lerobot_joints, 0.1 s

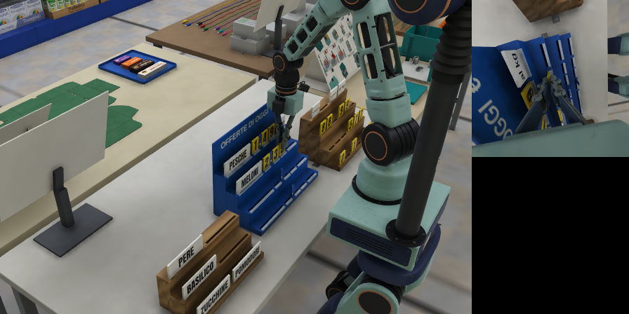R joints 23 21 4 123 -2 36 -108, 398 -137 156, 0 0 -100, -100 1 0, 4. Torso joints 400. Base. Camera -241 1077 1049, 46 -68 -57, -83 -56 1
{"j1.pos": 23.5, "j2.pos": 20.6, "j3.pos": 3.6, "j4.pos": 123.5, "j5.pos": -2.3, "j6.pos": 35.8, "j7.pos": -107.7, "grip.pos": 3, "t1.pos": 399.9, "forward.pos": 0.0, "left.pos": 0.0, "turn_left.pos": 0.0}

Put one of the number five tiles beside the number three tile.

{"j1.pos": 23.5, "j2.pos": 20.7, "j3.pos": 3.6, "j4.pos": 123.5, "j5.pos": -2.3, "j6.pos": 35.6, "j7.pos": -107.7, "grip.pos": 13, "t1.pos": 399.9, "forward.pos": -0.1, "left.pos": 0.0, "turn_left.pos": 0.0}
